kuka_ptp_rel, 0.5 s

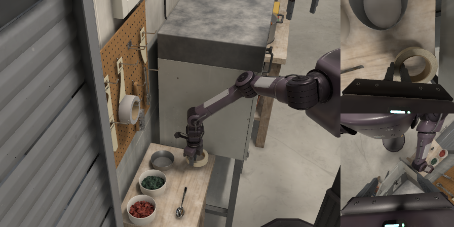R joints 164 5 -120 75 59 109 -64, 303 57 815, 0 0 -100, 0 100 0, 110. L joints 67 -4 121 59 51 -4 58, 456 414 52, 0 0 -100, 47 -88 0, 16. Torso joints 886. Camera -647 1151 1422, 68 -38 -63, -49 -87 0

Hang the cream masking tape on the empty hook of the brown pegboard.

R: PTP_REL {A1 0.01, A2 0.09, A3 -0.06, A4 0.07, A5 0.07, A6 0.00, A7 0.00}
L: PTP_REL {A1 -0.19, A2 4.09, A3 -9.63, A4 3.81, A5 12.33, A6 3.17, A7 -16.74}
L: GRIP(0.0)
